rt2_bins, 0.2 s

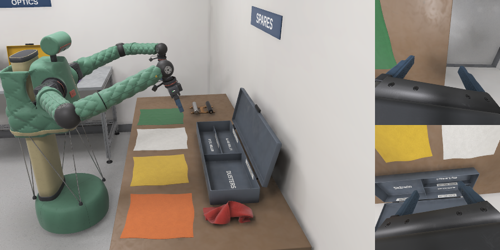R 849 -526 1074, 32 2 -95, -16 99 -3, 97. L 728 351 981, -1 0 -100, 16 99 0, 110. Base. Camera 849 -2091 1686, 2 91 -42, 100 -3 -2

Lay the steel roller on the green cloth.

0 112 149 116 124 133 155 45 146 107 124 127 127 103 37 128 128 128
